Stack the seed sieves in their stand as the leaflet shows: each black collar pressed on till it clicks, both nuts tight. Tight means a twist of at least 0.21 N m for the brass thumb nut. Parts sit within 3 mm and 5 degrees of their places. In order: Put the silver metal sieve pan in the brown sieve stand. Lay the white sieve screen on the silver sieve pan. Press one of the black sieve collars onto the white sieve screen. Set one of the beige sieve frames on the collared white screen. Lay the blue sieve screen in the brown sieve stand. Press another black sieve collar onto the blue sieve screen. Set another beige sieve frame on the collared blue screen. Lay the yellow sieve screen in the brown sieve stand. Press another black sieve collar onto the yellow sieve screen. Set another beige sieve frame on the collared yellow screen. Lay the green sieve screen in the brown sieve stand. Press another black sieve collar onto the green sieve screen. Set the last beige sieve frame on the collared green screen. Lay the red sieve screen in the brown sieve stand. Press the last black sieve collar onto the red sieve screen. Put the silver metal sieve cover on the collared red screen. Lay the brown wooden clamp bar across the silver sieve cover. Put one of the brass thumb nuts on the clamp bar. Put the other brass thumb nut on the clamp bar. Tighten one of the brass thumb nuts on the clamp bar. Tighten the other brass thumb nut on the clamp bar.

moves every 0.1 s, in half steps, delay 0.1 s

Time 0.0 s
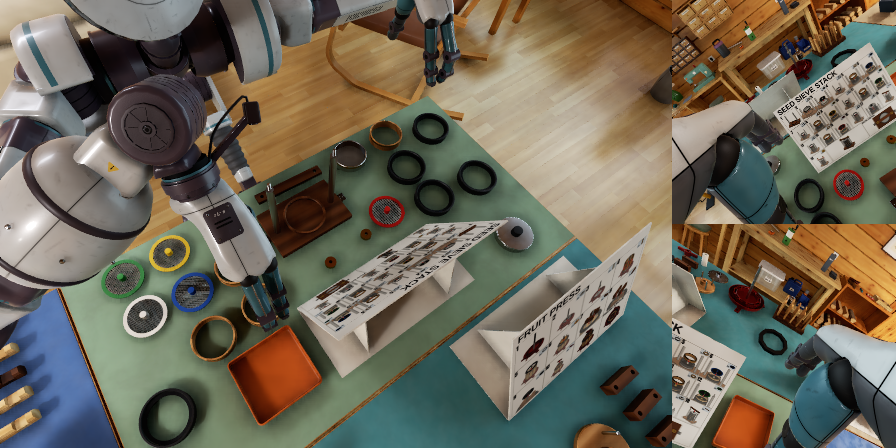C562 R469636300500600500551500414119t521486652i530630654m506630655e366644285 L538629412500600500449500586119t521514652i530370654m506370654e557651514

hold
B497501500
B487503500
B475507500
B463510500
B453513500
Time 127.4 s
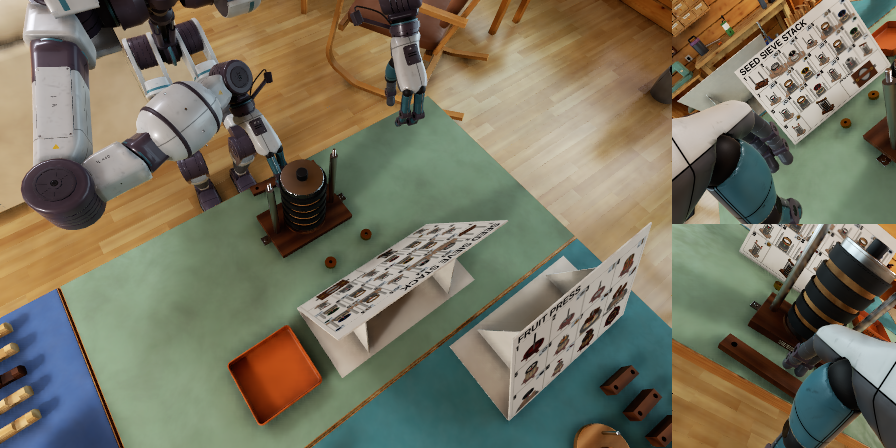C562 R457727416500600500554500416119t521488652i534628654m509628655e367671351 L541676421500600500457500590044t521475653i534410655m509410654e548643557

R507494488t500510501i500492501m500492500
R507496488t500511500i500490500m500489500
R509496489t500510500i500489500m500489500
R509496489t500510500i500489500m500489500
R507496488t500510500i500490500m500489500
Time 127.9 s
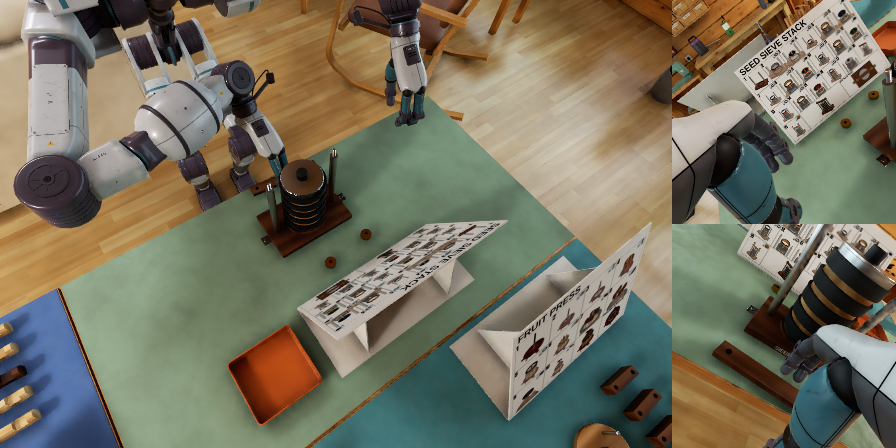C562 R459725413500600500554500416091t521503654i533614655m509615655e367667350 L541676421500600500457500590044t521475653i534410655m509410654e548643557

R507496488t500511500i500490500m500489500
R506496490t500510500i500489500m500489500
R508496491t500509500i500489500m500489500
R508496491t500509500i500489500m500489500
R505496491t500508500i500489500m500489500
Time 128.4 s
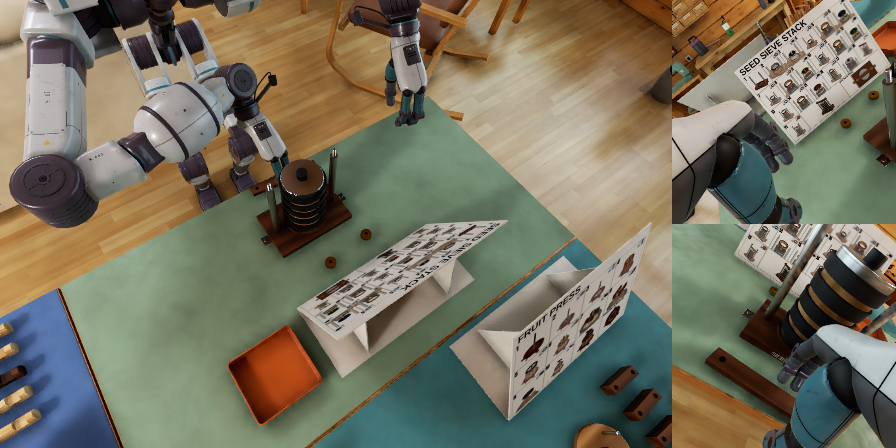C562 R461724410500600500554500416059t521518654i533597655m509598655e366666350 L541676421500600500457500590044t521475653i534410655m509410654e548643557

R505496491t500508500i500495500m500495500
R505496491t500502500i500496500m500496500
R504498493t500503500
R504498493i500497500m500498500
R505498496t500507499i500496499m500496499
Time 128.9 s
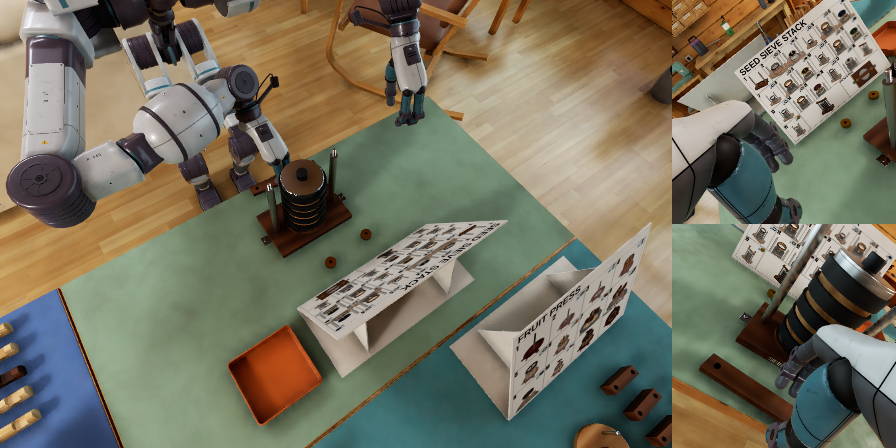C562 R462724408500600500554500416043t521526654i533589655m509589655e365666350 L541676421500600500457500590044t521475653i534410655m509410654e548643557

R505498496t500502500i500499500m500499500
R503500495i500501500m500501500e500494500
Rt500498500e500492500
R501498498
R501498498
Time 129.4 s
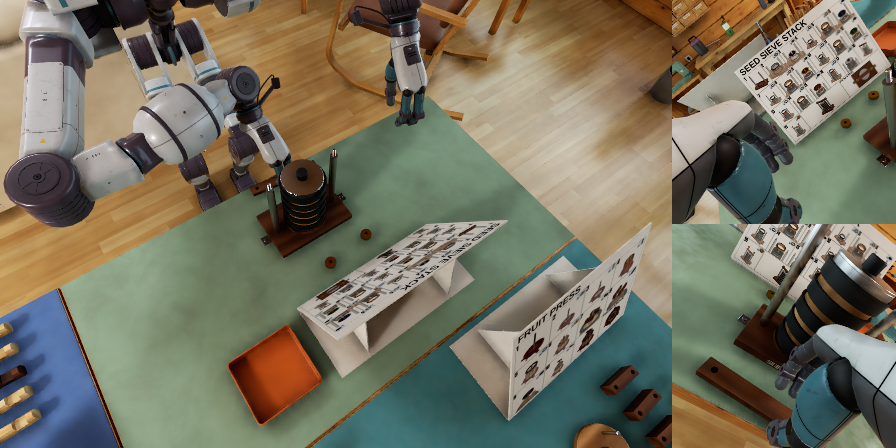C562 R463723407500600500554500416040t521528653i533588655m509588654e365664350 L541676421500600500457500590044t521475653i534410655m509410654e548643557

R501500498
hold
hold
hold
R503510499500506500500
R505520498500510500500
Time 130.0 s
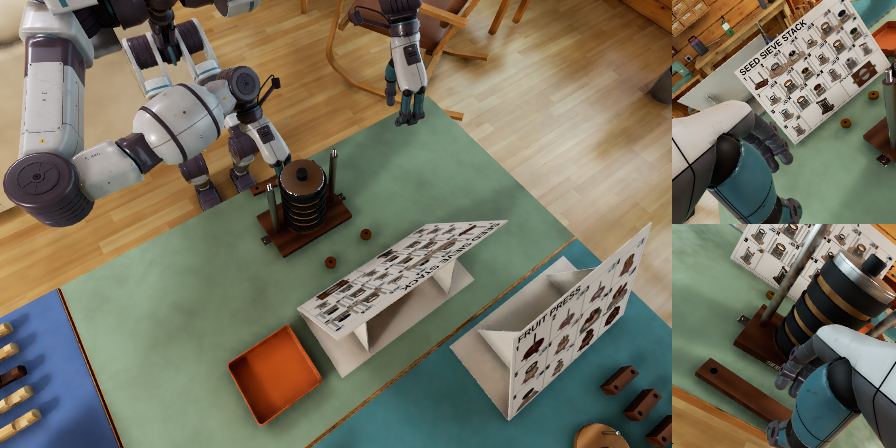C562 R463723406500600500554500416040t521528653i533588655m509589654e365664350 L541676421500600500457500590044t521475653i534410655m509410654e548643557

R503528499500508500500
R501530498t500502500i500499500m500498500
R500522500t500505500i500495500m500495500
R500512500t500505500
R500504500t500505500i500495500m500495500
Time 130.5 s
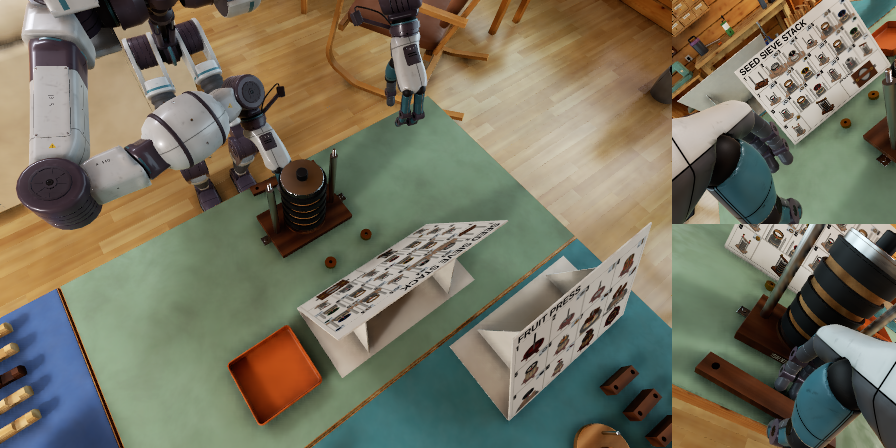C562 R464730406500600500550500413034t521531653i533585655m509585655e366670351 L541676421500600500457500590044t521475653i534410655m509410654e548643557

Rt500504500i500495500m500495500
Rt500504500i500495500m500495500
Rt500504500i500495500m500495500
Rt500499500i500497500m500500499
Rt501510497i499495498m500495498
Rt502521494i499490497m500491496
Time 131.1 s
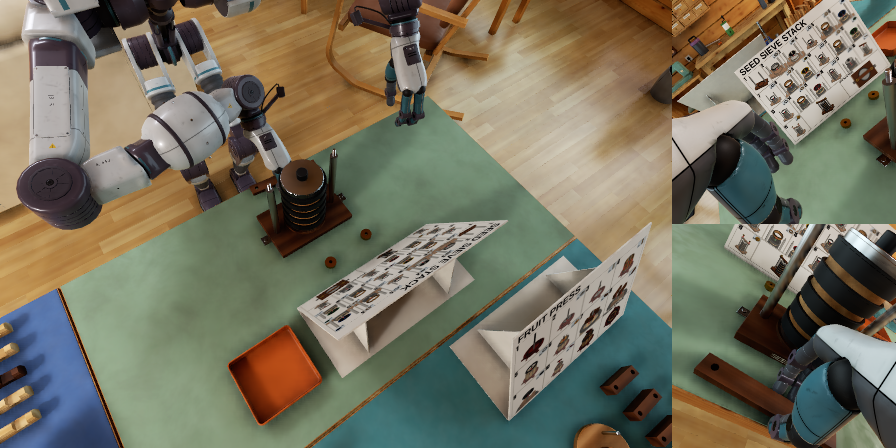C562 R464730406500600500550500413026t522534654i534580655m509580655e366670351 L541676421500600500457500590044t521475653i534410655m509410654e548643557

Rt503530490i498486495m499486495
Rm499487495
Ri498486496m499487495
R501496498e503490499
R501466498e504474497
